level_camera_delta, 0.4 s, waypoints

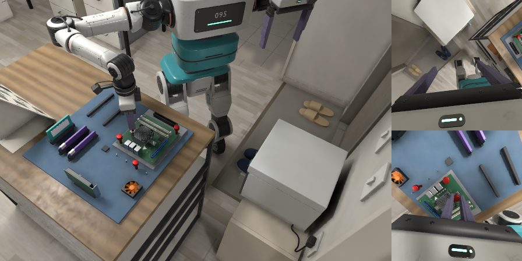R -185 817 673, 0 100 0, -21 0 98, 18. L 327 576 872, 0 100 0, -93 0 -38, 128. Base. Camera 903, 5 78 62, 100 -6 0

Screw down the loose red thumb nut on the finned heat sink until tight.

R500501499500568500515 L501500500 B500500500
